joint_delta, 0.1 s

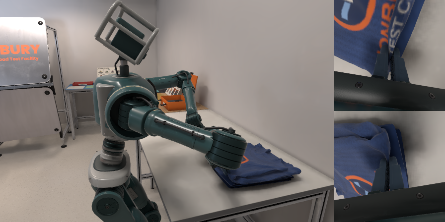R joints 81 48 -106 123 -133 64 172, 437 -146 67, 43 12 -90, -90 -5 -44, 4. L joints 98 13 -123 112 -125 64 28, 433 17 67, 46 -4 -89, -89 -9 -45, 7. Torso joints 422. Base. Camera 30 -895 581, 18 94 -28, 98 -19 -1

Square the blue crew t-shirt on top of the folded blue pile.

R458514534518459515502496 L504489489513479507532497 T501 B500500500
